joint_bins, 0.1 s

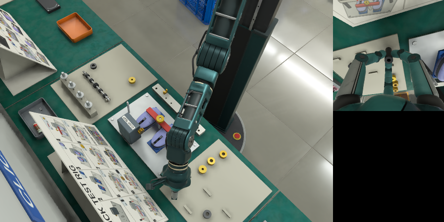R joints -10 22 55 18 -40 151, 547 103 42, 0 0 -100, -88 -48 0, 15, tips 0 -16 152, 14 8 153, -13 8 153. Torso joints 838. Base. Camera 825 213 1051, -44 -25 -86, -54 84 3

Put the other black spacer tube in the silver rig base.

128 128 130 128 127 129 1 128 128 128 128 128 128 128 128 128 128 128 128 128
